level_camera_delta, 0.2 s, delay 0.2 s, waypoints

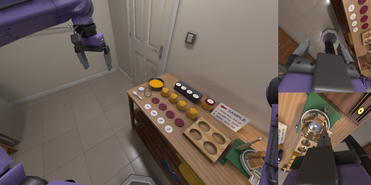R 623 502 40, 0 100 0, -18 0 -98, 5. L -178 226 385, 0 100 0, 99 0 -11, 94. Base. Camera 708, 0 71 70, 100 0 0

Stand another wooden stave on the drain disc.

R501543500500500500495 L500500500 B500500500
